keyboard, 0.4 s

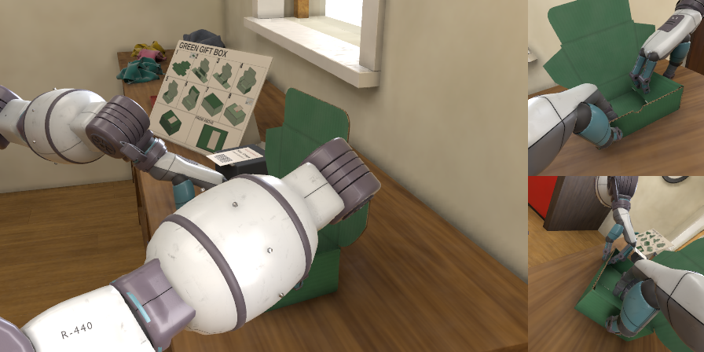R 31 474 777, 6 98 19, -43 -15 89, 47, tips 21 24 153, 30 92 155, 6 91 154. L -100 484 890, 16 96 -22, -93 7 -37, 0, tips 22 -50 153, 28 -67 154, 5 -66 154. Base. Camera 535, 0 38 93, 100 1 0

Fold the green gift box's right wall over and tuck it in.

R> f6 s1 z2 thumb -1 0 0 index 0 1 0
